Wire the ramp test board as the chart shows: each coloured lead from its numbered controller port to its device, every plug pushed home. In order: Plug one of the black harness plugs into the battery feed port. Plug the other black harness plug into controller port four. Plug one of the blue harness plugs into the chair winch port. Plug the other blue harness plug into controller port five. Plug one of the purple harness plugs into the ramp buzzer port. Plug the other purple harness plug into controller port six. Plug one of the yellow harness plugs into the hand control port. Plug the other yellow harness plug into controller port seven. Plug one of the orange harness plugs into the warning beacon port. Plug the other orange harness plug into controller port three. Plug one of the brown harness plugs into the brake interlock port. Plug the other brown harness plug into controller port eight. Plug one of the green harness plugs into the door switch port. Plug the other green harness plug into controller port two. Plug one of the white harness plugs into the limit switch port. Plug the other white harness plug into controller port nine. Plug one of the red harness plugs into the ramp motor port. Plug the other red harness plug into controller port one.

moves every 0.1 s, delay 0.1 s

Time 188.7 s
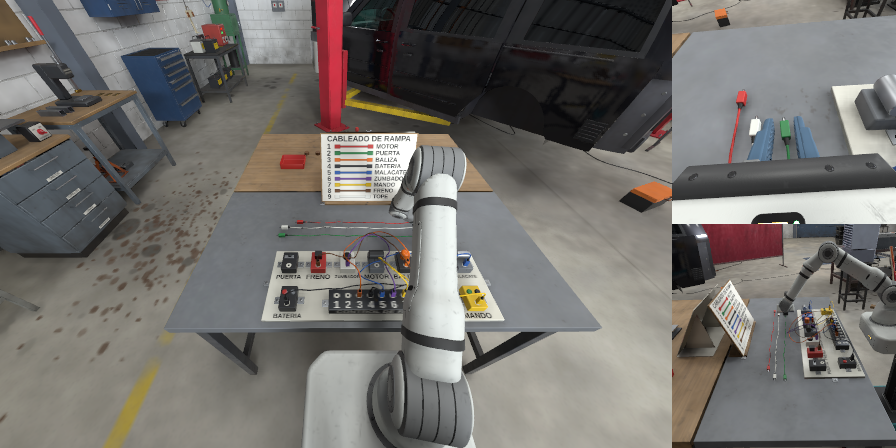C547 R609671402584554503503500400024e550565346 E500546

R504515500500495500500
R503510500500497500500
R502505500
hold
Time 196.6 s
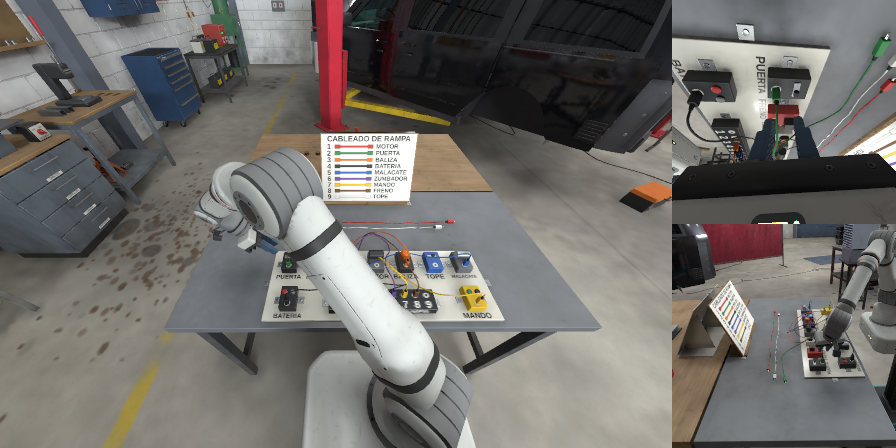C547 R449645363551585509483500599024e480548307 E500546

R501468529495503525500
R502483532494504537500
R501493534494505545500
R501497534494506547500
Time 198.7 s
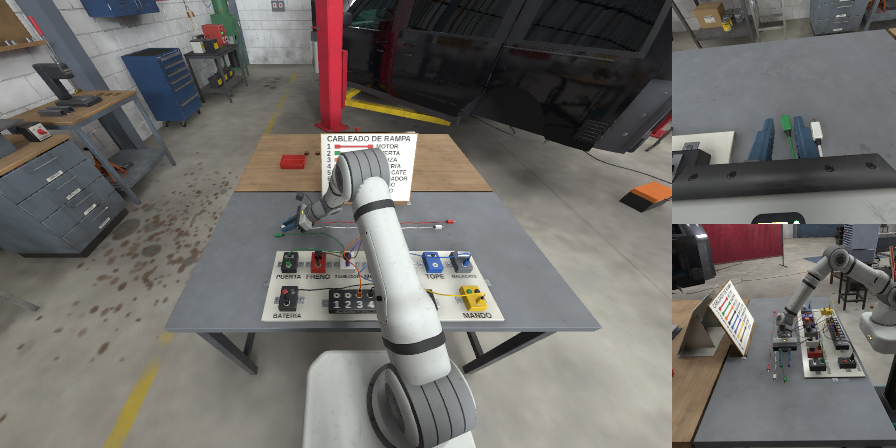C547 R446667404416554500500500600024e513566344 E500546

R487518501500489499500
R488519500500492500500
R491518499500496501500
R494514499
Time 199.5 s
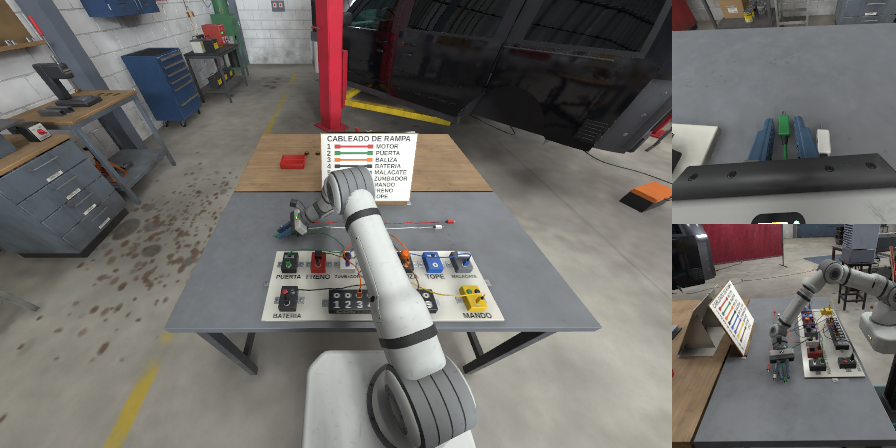C547 R439678404417554487485500599024e508579349 E500546

R501499500500501500476
hold
R500499500500500500500
R500500499
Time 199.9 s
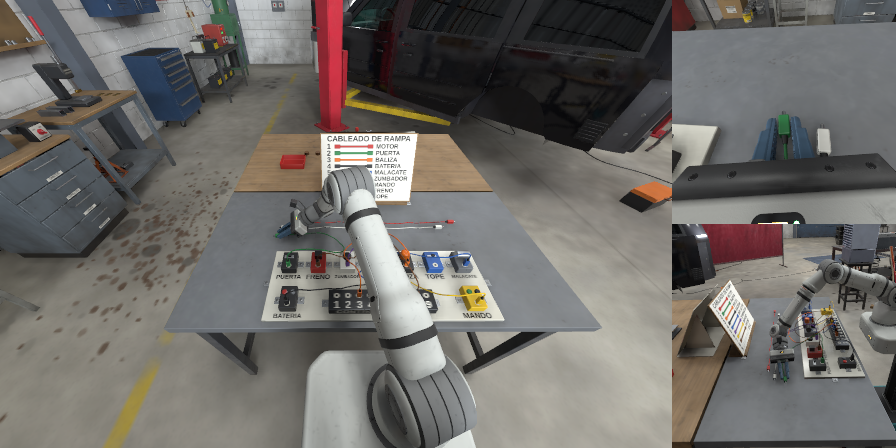C547 R439678404417554488486500599014e508579349 E500546

hold
hold
hold
R501494500
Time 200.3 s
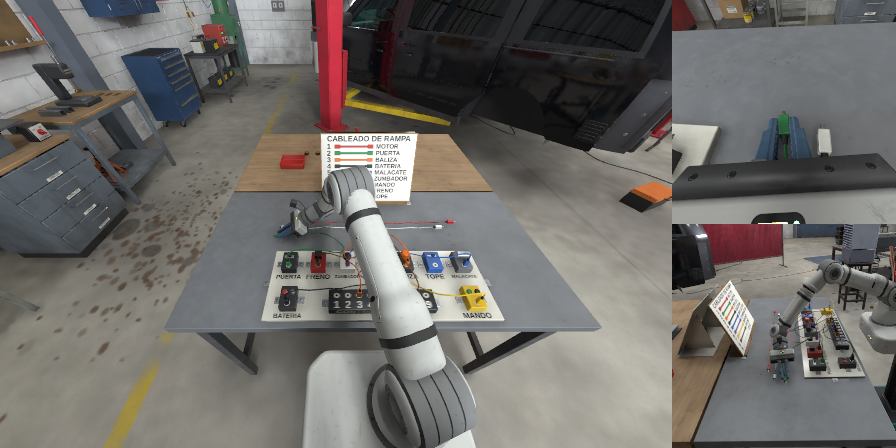C547 R439678404417554488486500599013e508579349 E500546

R504486500500500499500
R511472498501500496500
R518459495501501493500
R526446492502501488500
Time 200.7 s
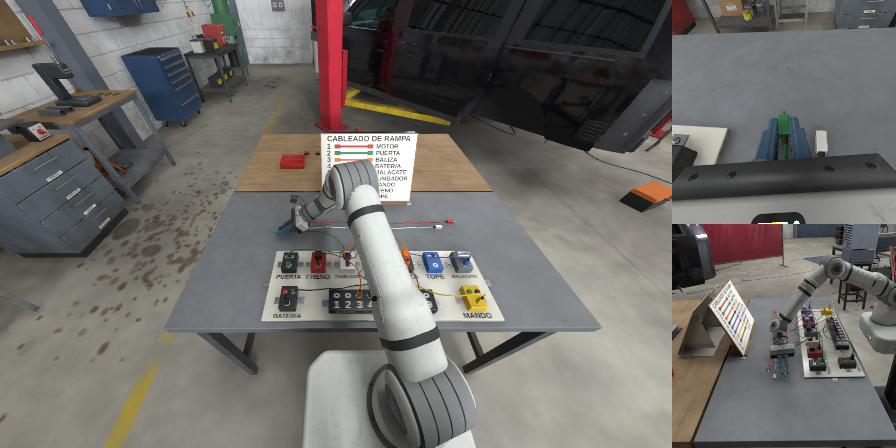C547 R442670403419557488486500599013e509574347 E500546

R531439489502501484500
R534436487502501481500
R536439485502502480500
R538449477503502478500
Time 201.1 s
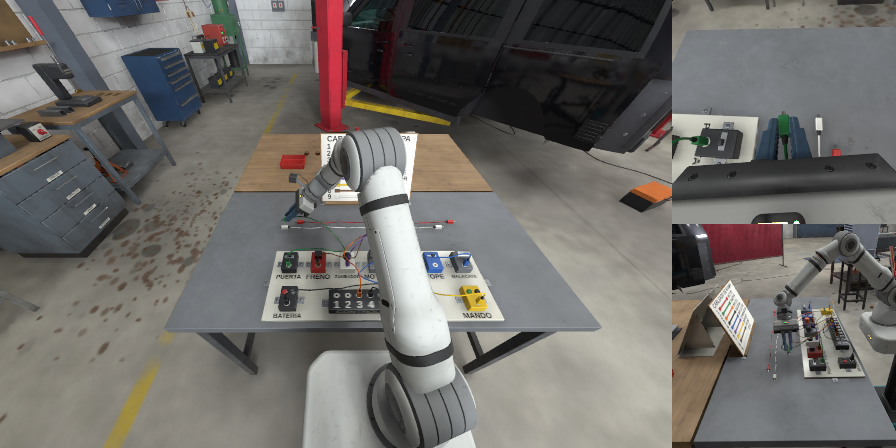C547 R454646399433574492488500599013e515551333 E500546

R539462468503502475500
R540479455503502470500
R542492446503503467500
R543499440502503465500
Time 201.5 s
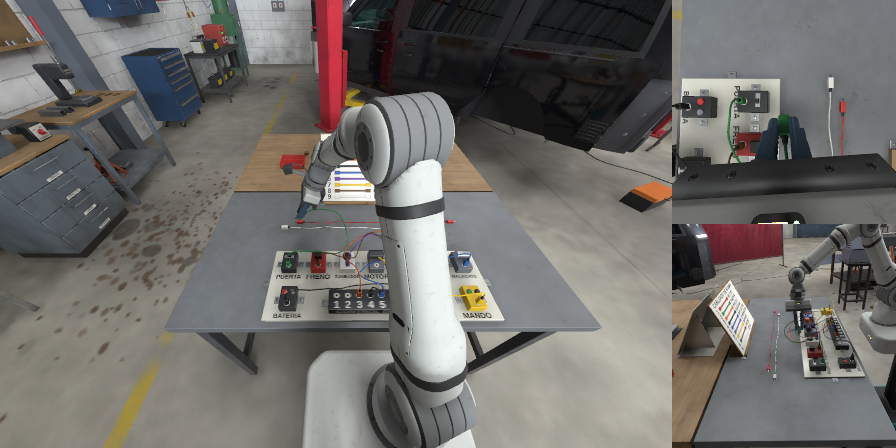C547 R470633384463593497492500600013e519532313 E500546

R544500439502503465500
R544501439502503464500
R544501439501503464500
R544502441501503465500
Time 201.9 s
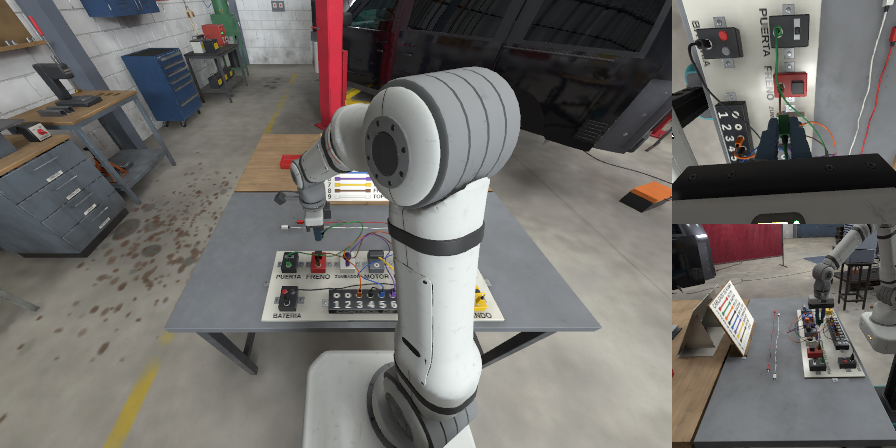C547 R490633356516599501497500600013e519522290 E500546

R542505444501503467500
R535516452500503473500
R526529463500502481500
R517543476499501489500
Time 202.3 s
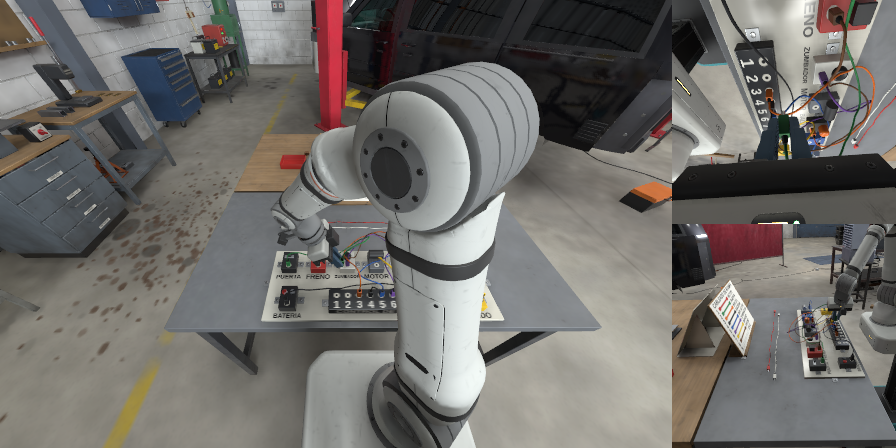C547 R503637338549587500500500600013e517521285 E500546

R510549485
R506541491
R504528495
R502513497
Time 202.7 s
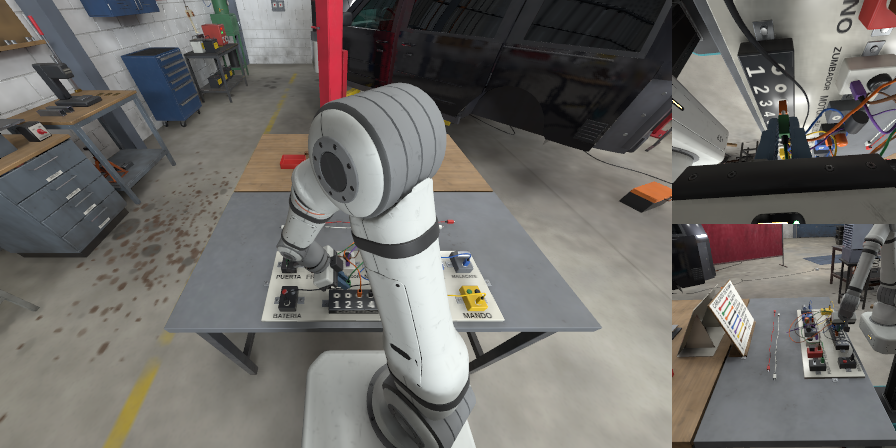C547 R507655331555583499501501600013e508526294 E500546

hold
hold
hold
R500500500
R500504500
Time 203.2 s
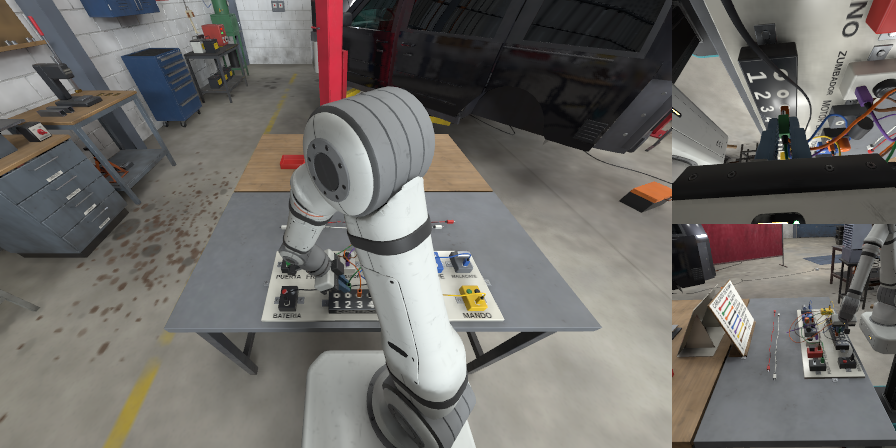C547 R507657331555584499501500600013e506527296 E500546

R500511501
R500516501
R499519501
R499517500
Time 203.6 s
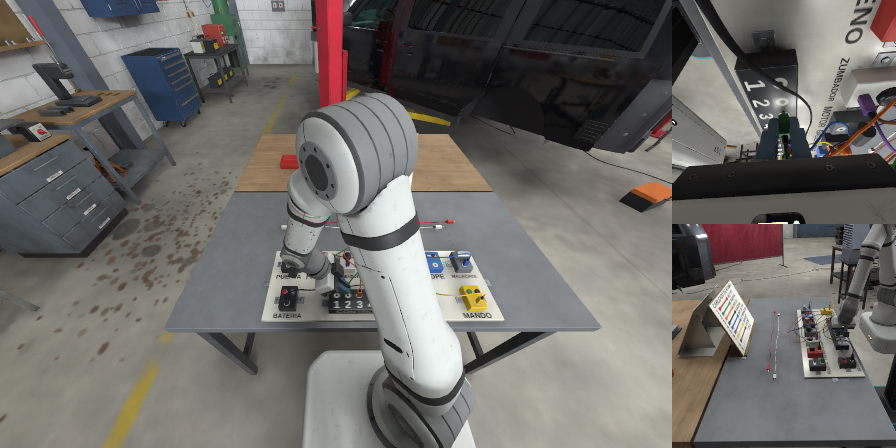C547 R507663331555584499501501600013e502530300 E500546

R500514500
R500511500
R500511500
R500510500
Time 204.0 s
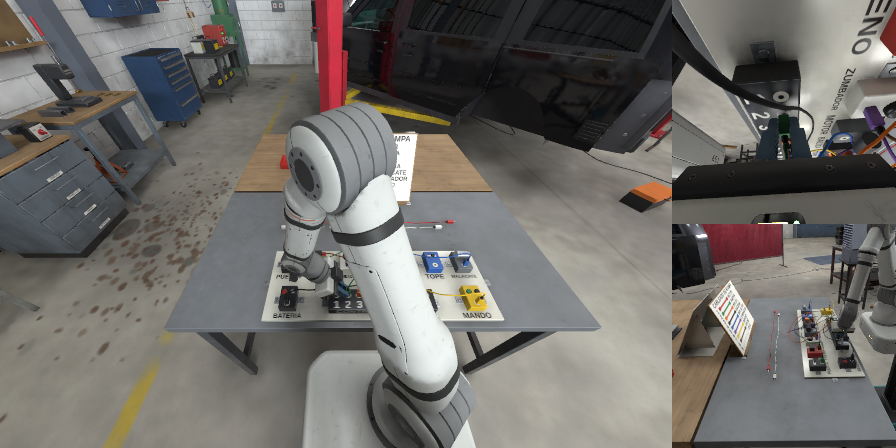C547 R507666332555583499501500600013e500533303 E500546

hold
R500506500500500502500
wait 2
R500502500
R500499500
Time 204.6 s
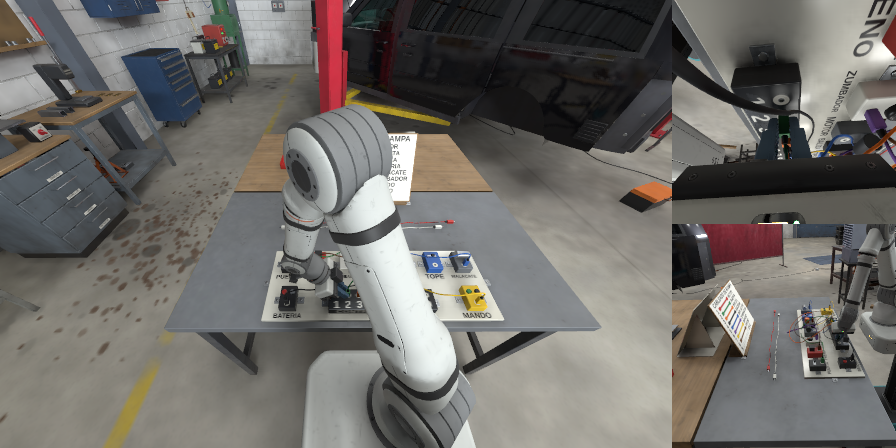C547 R507667332556583500501500600013e499533304 E500546

hold
hold
R499499500500500500510
R499499500500500500505
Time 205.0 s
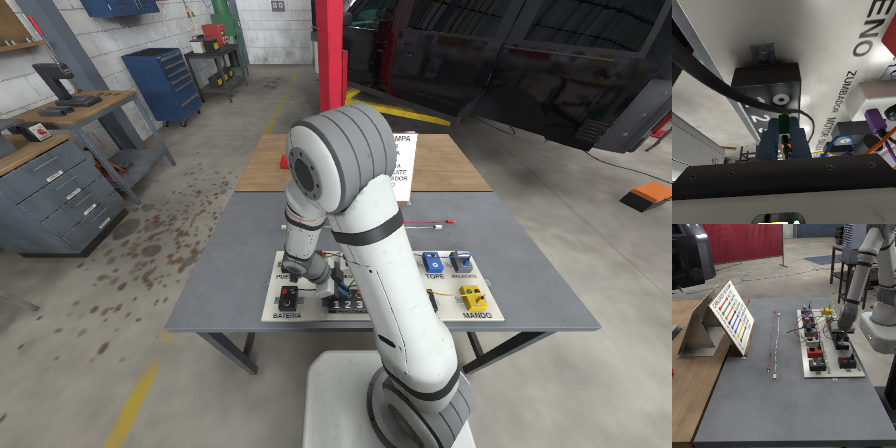C547 R507667331554584499501500600013e500533303 E500546

hold
R500499500
R500499500
R498496500
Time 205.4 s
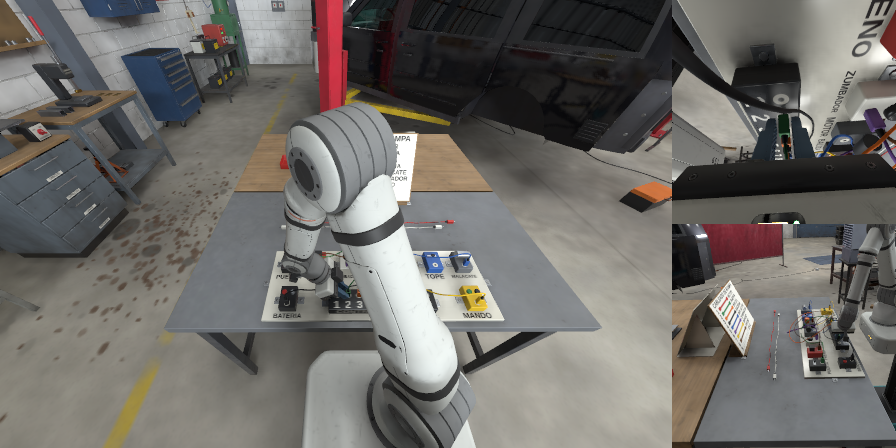C547 R507667331554584499501500600018e500533303 E500546

R495491500
R490483500
R486476501500500500506
R484466504
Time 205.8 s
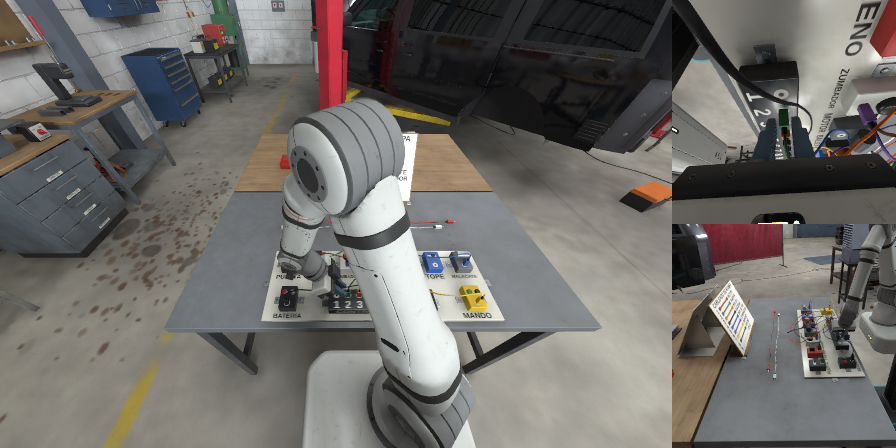C547 R504662331554584499501500600018e501531300 E500546

R484457508
R485449515500500502500
R485448521500500504500
R481457532500501511500
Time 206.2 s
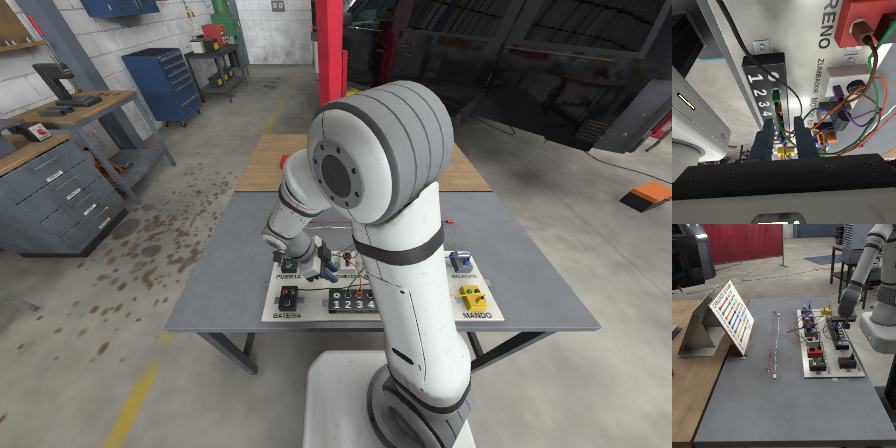C547 R497641337552586500501500600024e510524290 E500546

R475471542500501519500
R470486552500500527500
R466495557500500533500
R464499560500500535500
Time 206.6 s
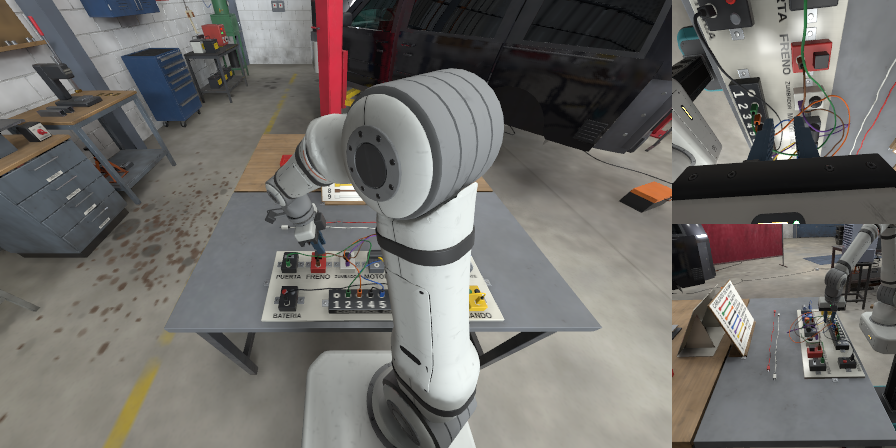C547 R487633354526597499501500600024e515523290 E500546

R464500561500500536500
R464500562500500536500
R465500562501501536500
R465503560501501536500
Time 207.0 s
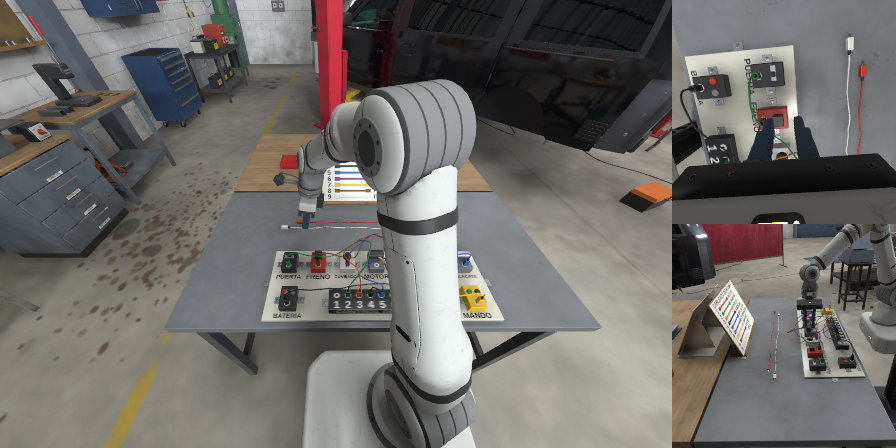C547 R471632381471596499501501600024e518529307 E500546

R466507556501501534500
R469519549501500530500
R472532541501500525500
R474546533500501521500
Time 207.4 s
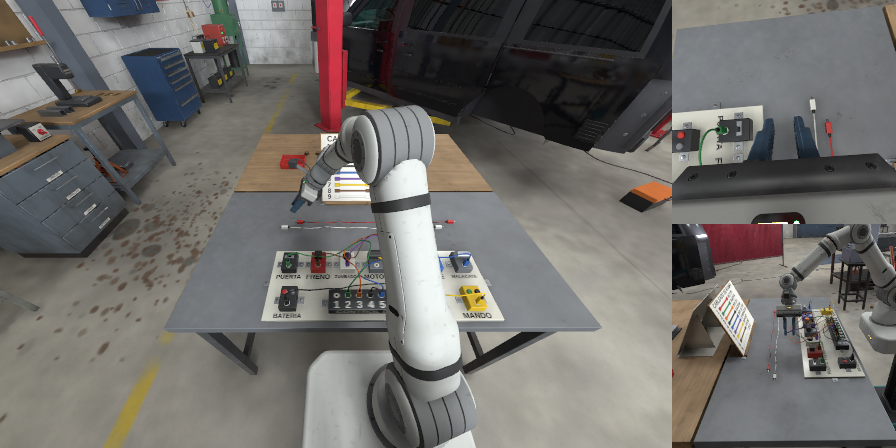C547 R460637400437578500501500600024e518539322 E500546

R476553527500501518500
R478555523500501515500
R481551521500501513500
R486540515500500510500
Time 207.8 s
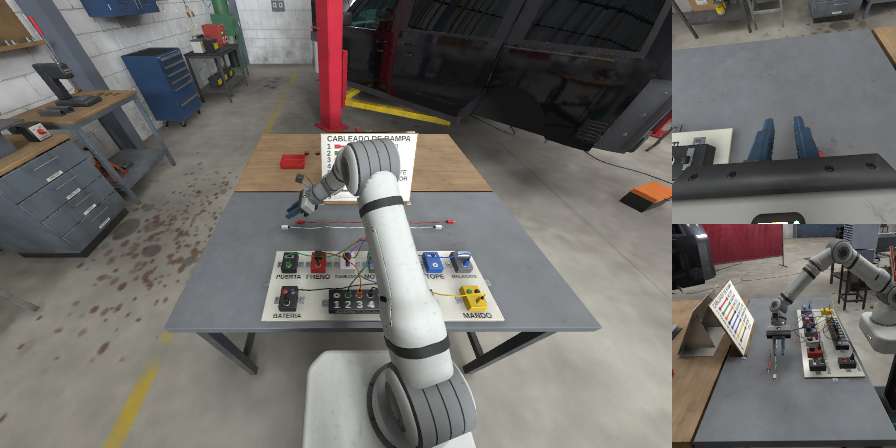C547 R450657411421561501501500600024e515558340 E500546

R491527510500500507500
R495514504500501504500
hold
hold
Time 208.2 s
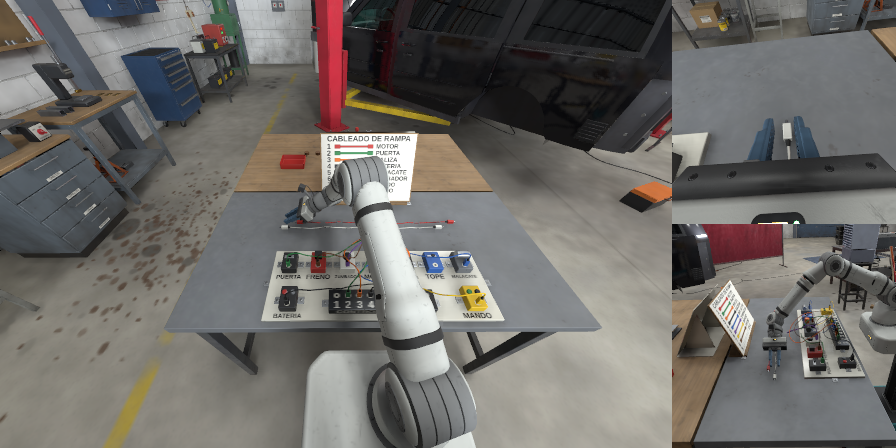C547 R447666415416554501501500600024e514572348 E500546

hold
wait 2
R499503500
R498507500
R496513500
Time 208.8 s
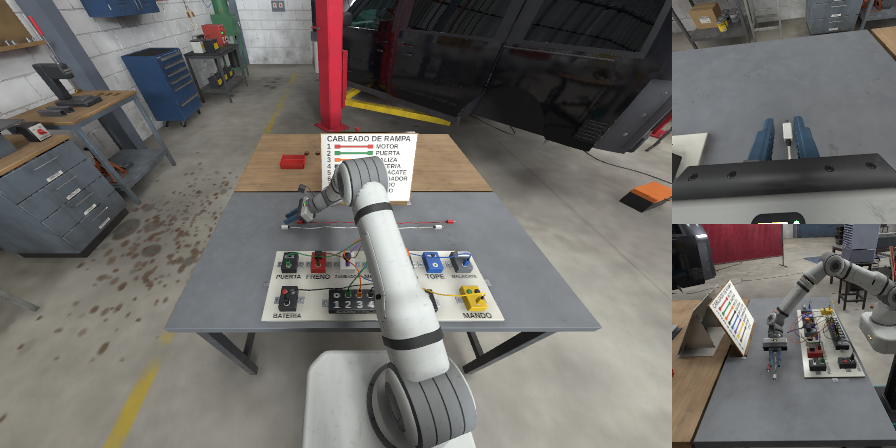C547 R447667415416554501502500600024e513573348 E500546

R495517501
R495519501
R495519501
R496514500
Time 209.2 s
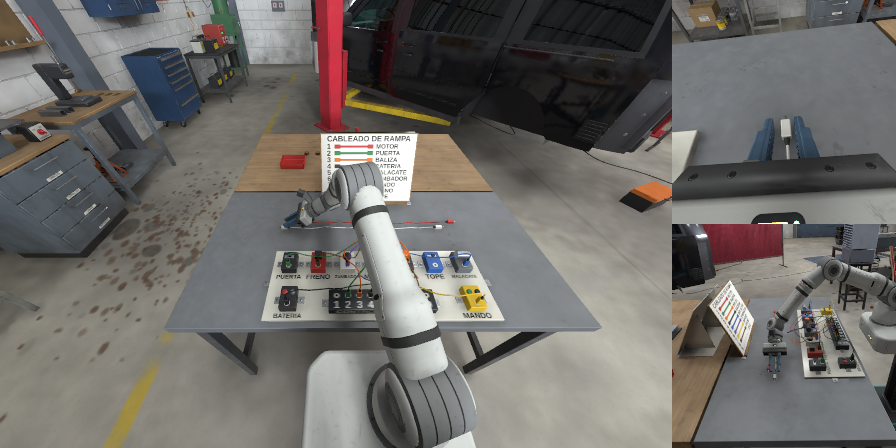C547 R445673415416554501502501600024e512577350 E500546

R497510500500499500500
hold
hold
hold
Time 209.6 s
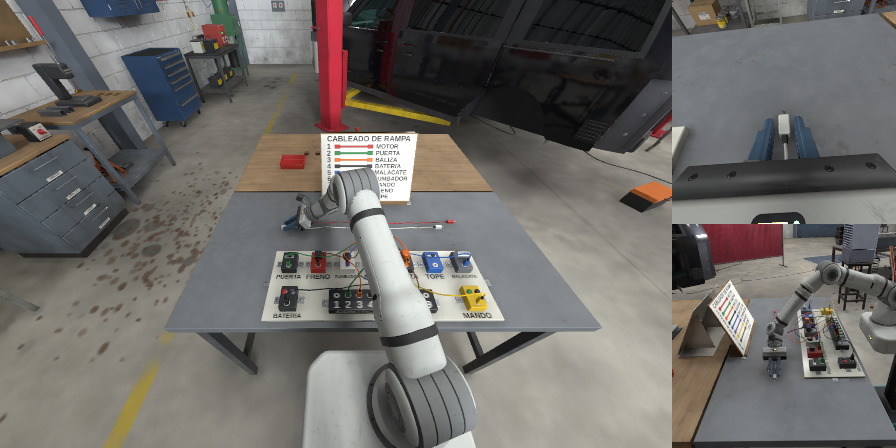C547 R444678416416554500501501600024e511581351 E500546

R500500499500500500476
hold
hold
hold
hold
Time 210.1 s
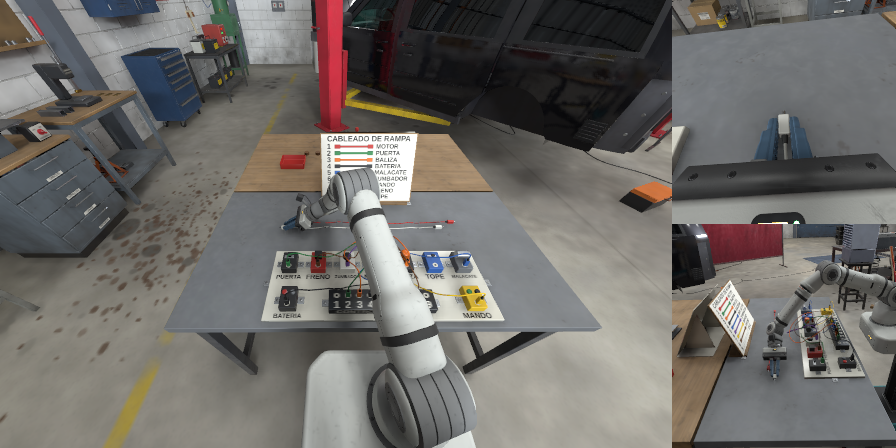C547 R444678416416554500501501600013e511581351 E500546

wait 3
R501494500
R504487500501499499500
R511474499501494497500
R519461497501488494500
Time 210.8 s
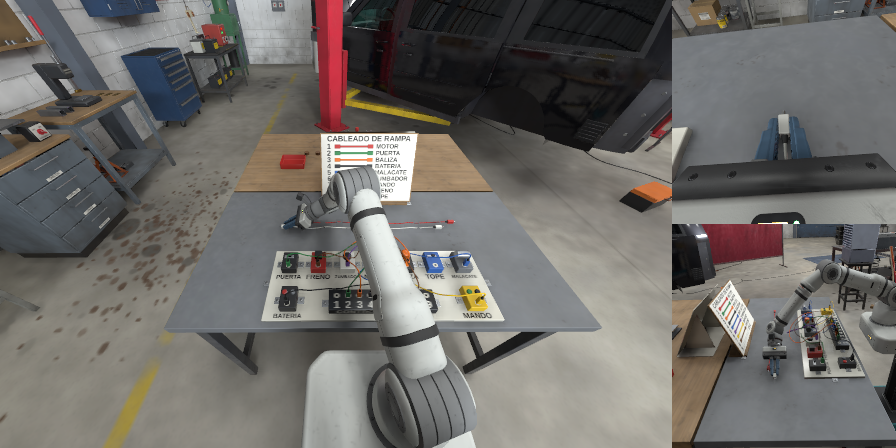C547 R444676415416555500500500600013e512579350 E500546

R528450495501479489500
R535443493503472485500
R540441492505468483500
R542441492506467483500
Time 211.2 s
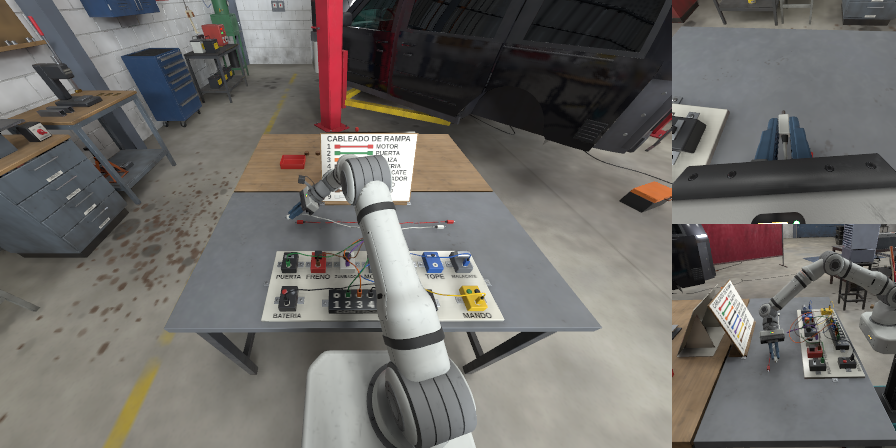C547 R456654413430568478469499595013e517568346 E500546

R545447489508465484500
R548457486510463485500
R554472480513460487500
R560485476515456488500
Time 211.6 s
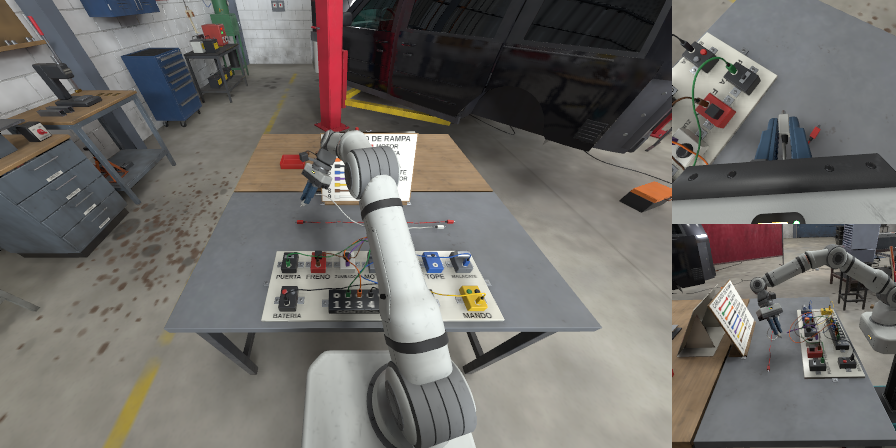C547 R472636409457582462432499574013e517563344 E500546

R564494473516454490500
R566498472518453493500
R567500472519452497500
R567500472519452499500
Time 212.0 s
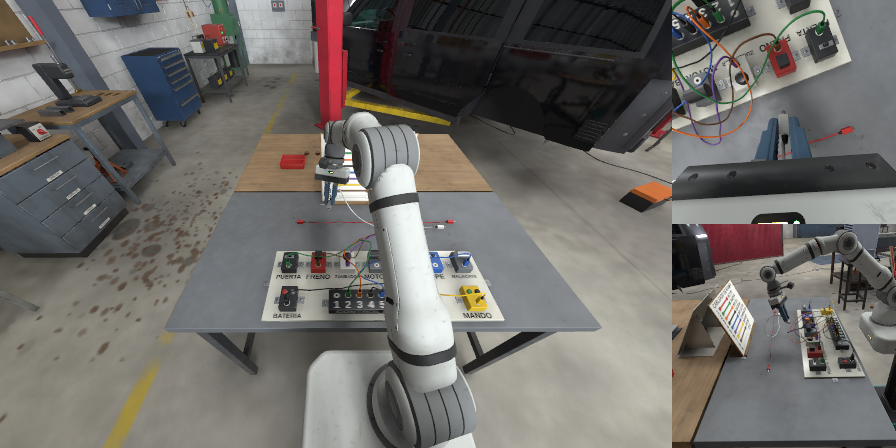C547 R497633399492594468402499521013e521547331 E500546

R566500472519453502500
R564500473518453506500
R561500474516456508500
R557500477513459510500
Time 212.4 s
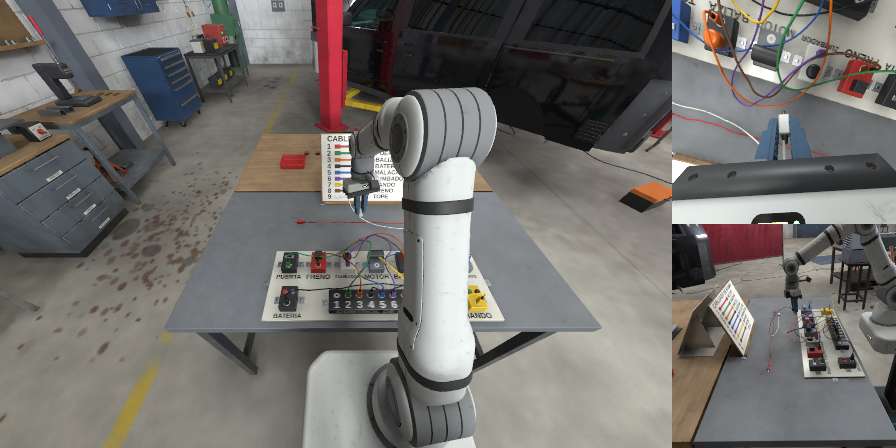C547 R523633388502600494410499455013e531529310 E500546

R554501478511463511500
R554500478510466512500
R555500477509470514500
R559500475508475516500
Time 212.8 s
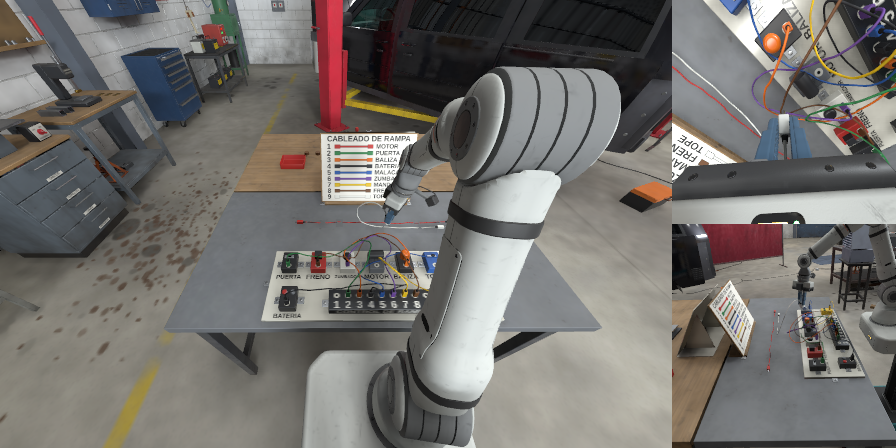C547 R546633378485599508446499416013e542523297 E500546

R563502474507480518500
R564503473506484518500
R560508475505487517500
R548520480503491513500
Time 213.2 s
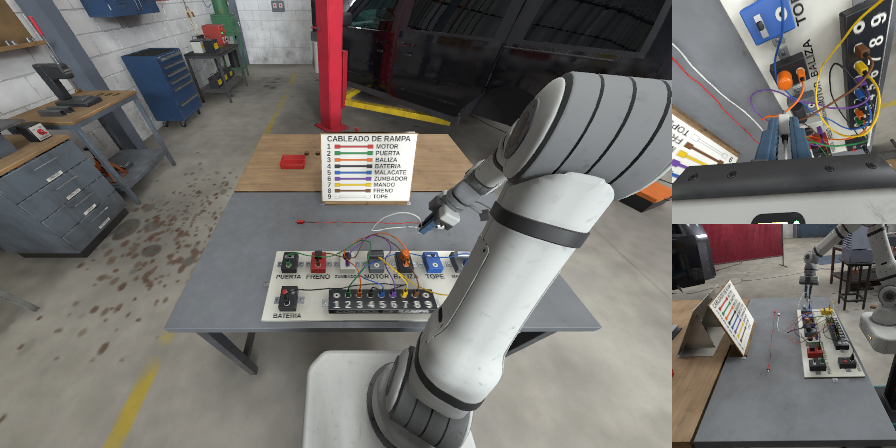C547 R571633368459591511473500404013e557525296 E500546

R535533485502494508500
R521544491500497504500
R513546494
R508538497
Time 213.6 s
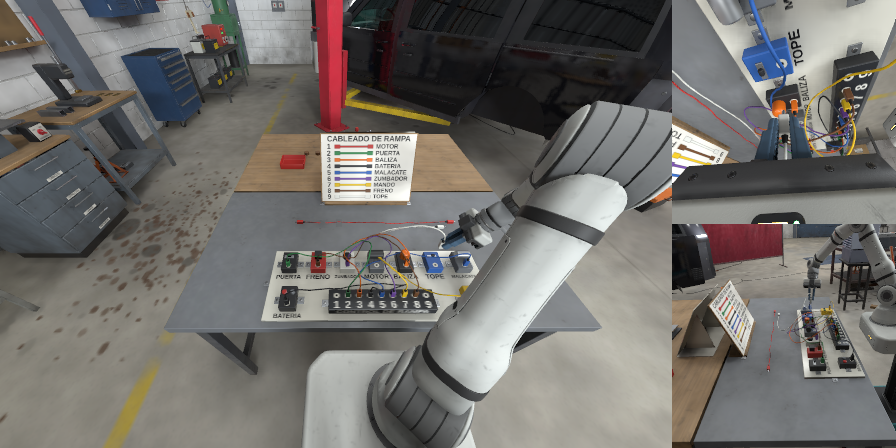C547 R587645361446583510482500402013e573533303 E500546

R505524498
R501510499
R500503499
hold
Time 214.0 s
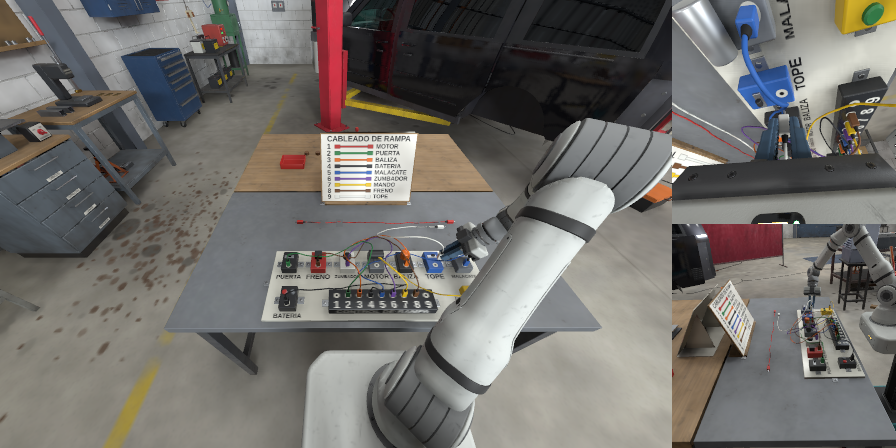C547 R589657360446584510482499402013e579539307 E500546

hold
R500507500
R500514500
R500518501
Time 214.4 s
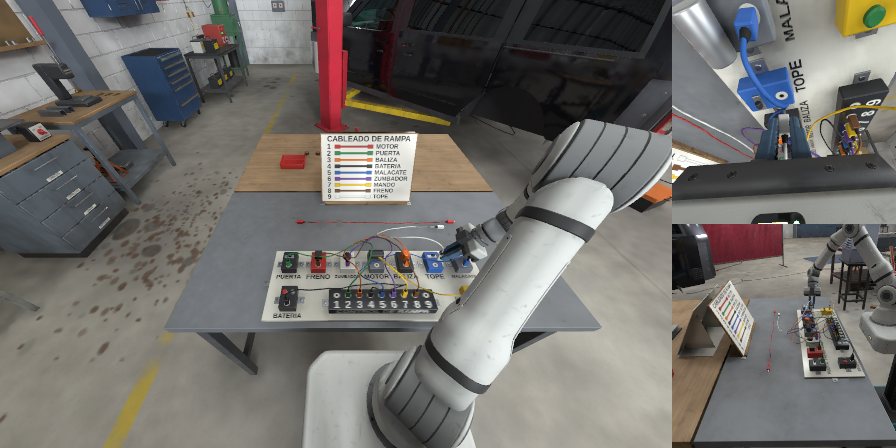C547 R589658360446584510482499402013e579539308 E500546

R500518501
R500515500
R500513499
R500510500
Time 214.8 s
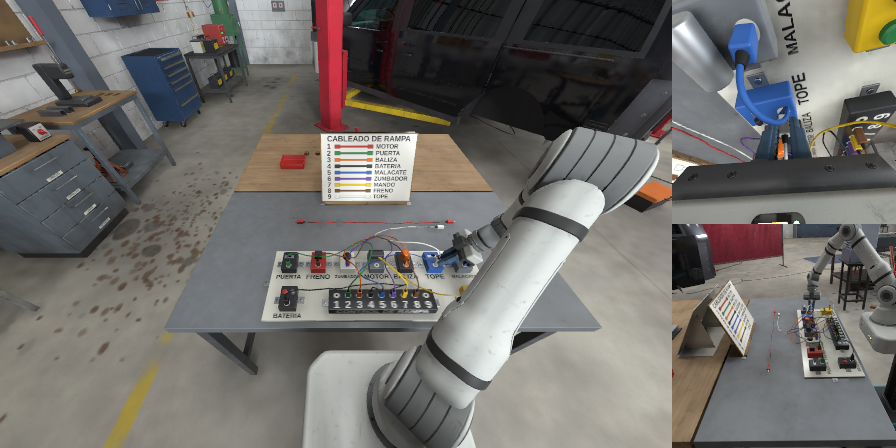C547 R589665360446584510482499402013e582543311 E500546

R500511500
R500510500500500499500
hold
hold
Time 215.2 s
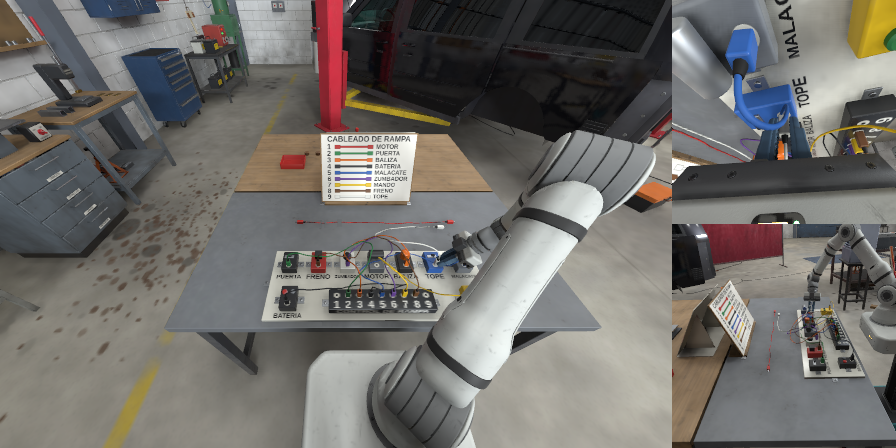C546 R590666360445583511482501402013e584544312 E500546

hold
R499501500
R500495500
R500487500
R500478500
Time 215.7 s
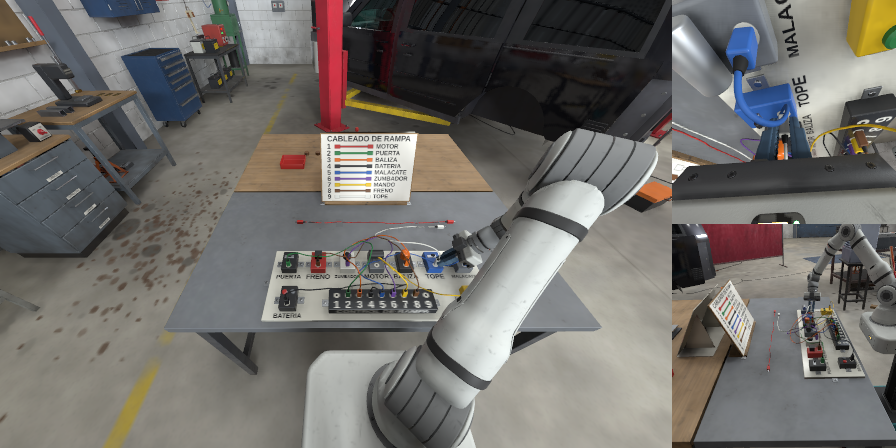C547 R590666360446584510482500402013e583543311 E500546

R500476500
R500482500
R500490500
hold
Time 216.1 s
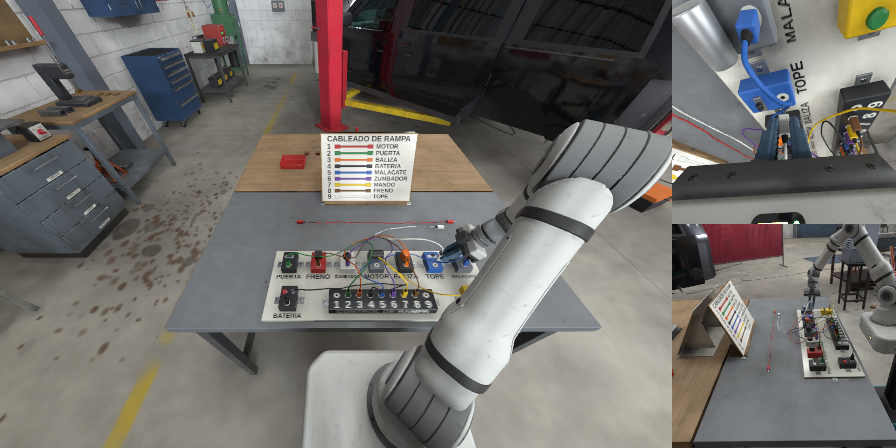C547 R590658360447584510482500402013e579539308 E500546

hold
hold
R500494497
R500489492
R500490484
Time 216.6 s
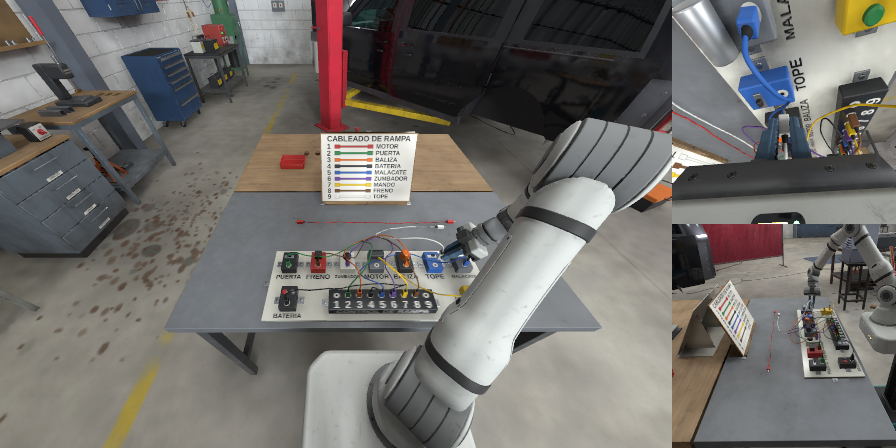C547 R589656359446584510482500402013e579538307 E500546

R500498478
R500509482
R500517491
R500522498499499500500
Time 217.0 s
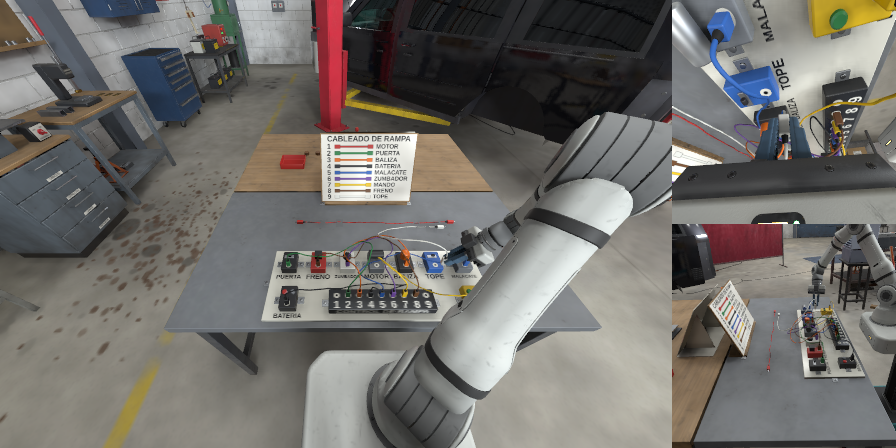C547 R589655353446584510481500402013e578536303 E500546

R500522501
R500515505
R500507510
R500502514
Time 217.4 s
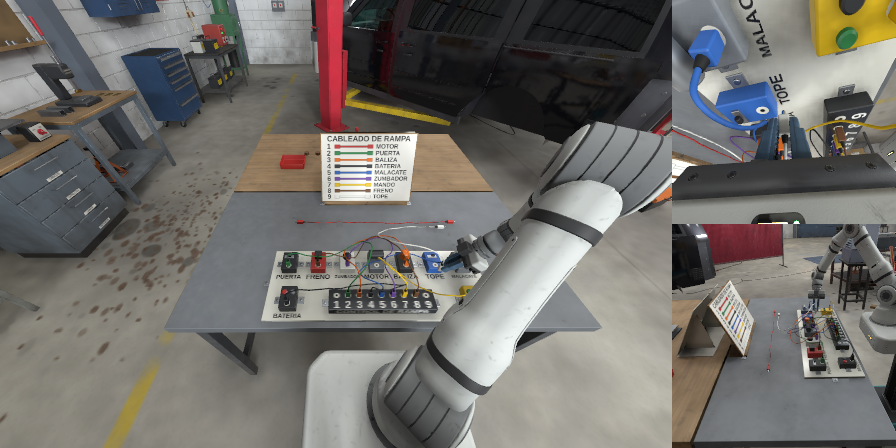C547 R589663353446584509482499402013e582540307 E500546

R500500515
R500499513
R500499510
R500500506
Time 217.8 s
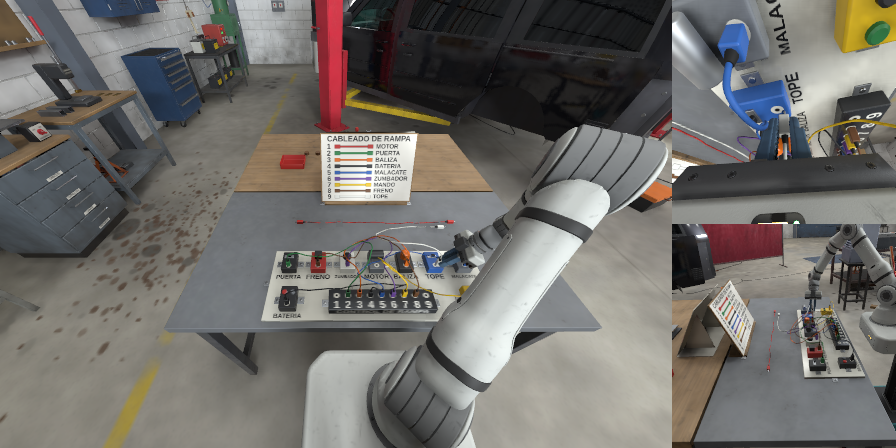C547 R589663358446584509483499402013e582542310 E500546

hold
hold
hold
R500502500
R500505500
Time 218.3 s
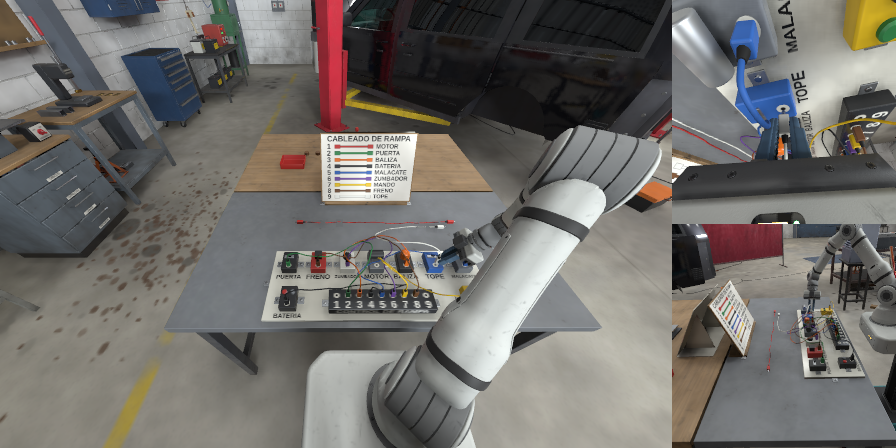C547 R590663360446584509482500402013e582542310 E500546

R500508500
R500509499500501500500
R500510499
R500510499
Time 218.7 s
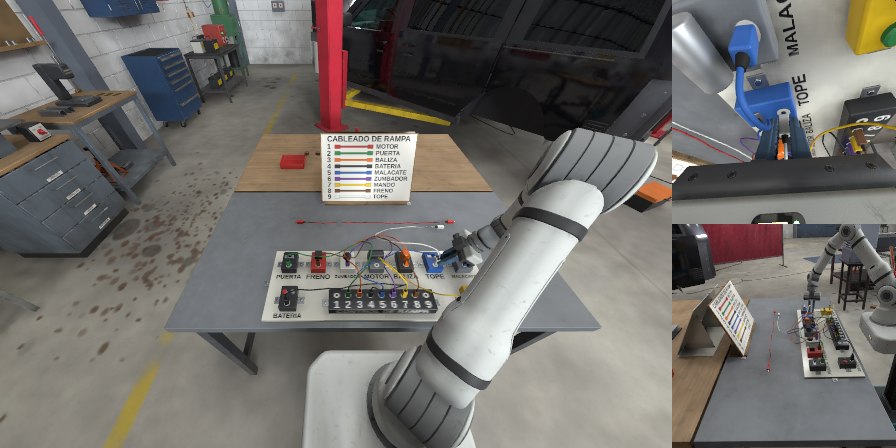C547 R590665360446583510482500402013e583543312 E500546

R499509500
hold
hold
R500502500
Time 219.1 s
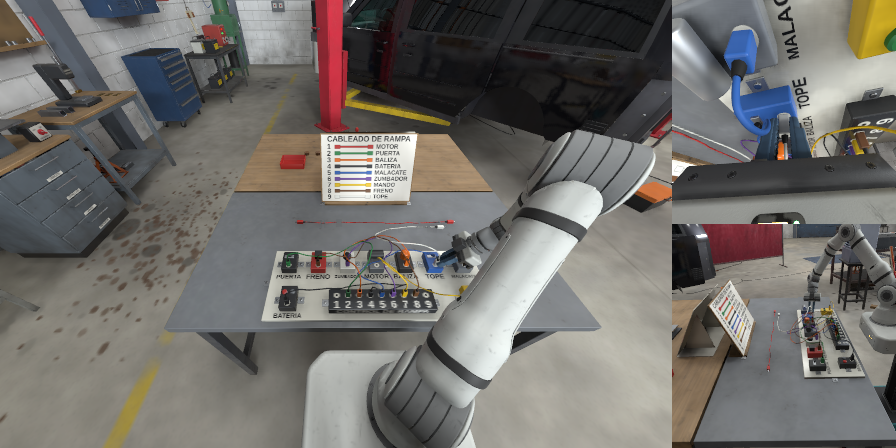C547 R590667360446583510481500402013e583544312 E500546

R500499500
R500498500
hold
hold
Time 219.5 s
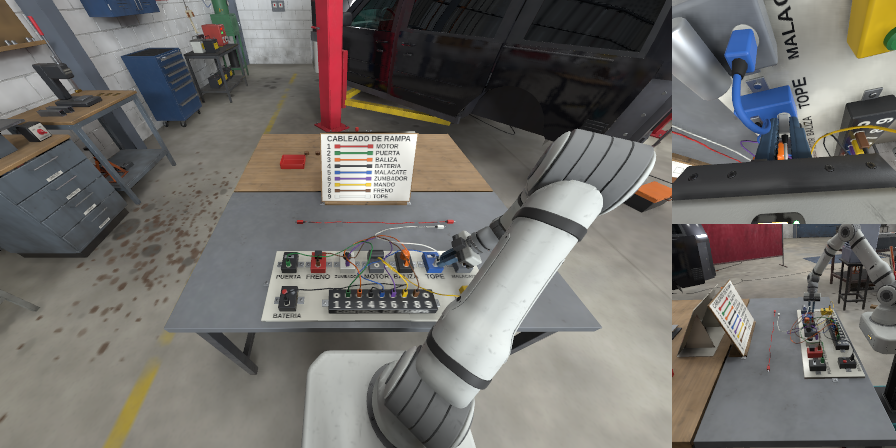C547 R589667360446584510481500402013e583544312 E500546

R500498499500500501510
R500498499501500501505
hold
R500500500500500500500
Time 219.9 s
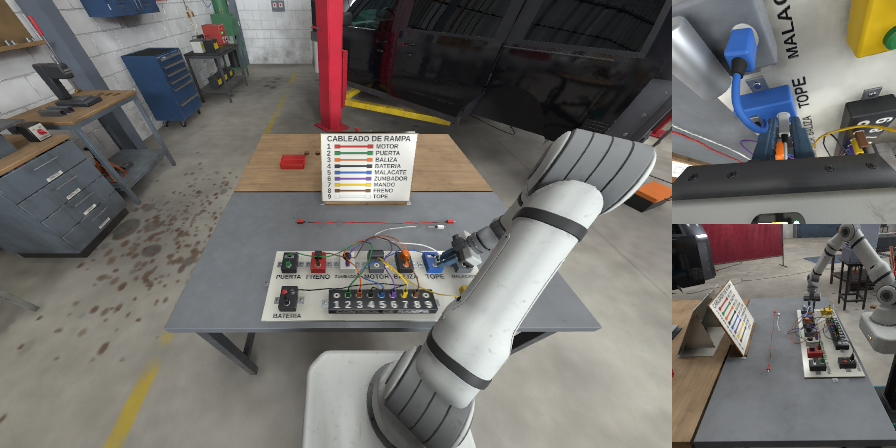C547 R589666360446584510481500402022e583544311 E500546

hold
hold
R501498499
R504494499
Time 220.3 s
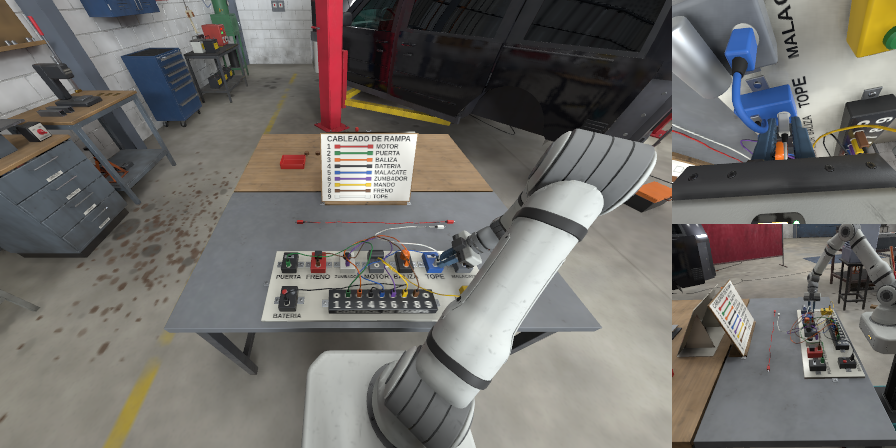C547 R589666360446584510481500402018e583544311 E500546

R509486499
R513477498
R515467501500500500506
R513457506
